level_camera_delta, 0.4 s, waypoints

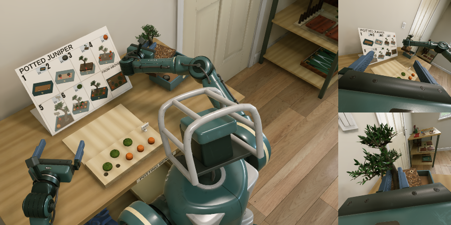R -82 939 1257, 39 17 90, 92 2 -40, 19. L -324 850 646, 8 7 99, 100 -4 -7, 110. Base. Camera 1957, 0 74 67, 100 0 0

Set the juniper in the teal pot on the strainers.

R526523533501522500495 L500500500 B500500500
